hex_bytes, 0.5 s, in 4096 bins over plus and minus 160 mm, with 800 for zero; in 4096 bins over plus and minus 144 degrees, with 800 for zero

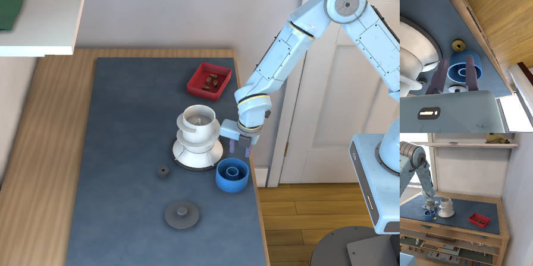R 171 1080 1062, 0 100 0, 93 0 -36, 35. Base. Camera 1158, 3 69 72, 100 -4 0

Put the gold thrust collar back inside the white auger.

8047FA898800800800838800800800
